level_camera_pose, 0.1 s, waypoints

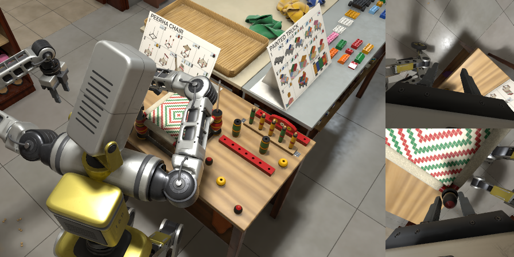R -208 1026 894, -1 100 1, 14 1 -99, 41. L -501 957 928, 0 100 0, 27 0 96, 54. Base. Camera 1899, 0 78 62, 100 0 0
R448756474499600501514501401041 L375739482500600500527500596054 B500500500

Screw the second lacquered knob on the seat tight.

R448756473499600501569502428040 L375739482500600500528500596054
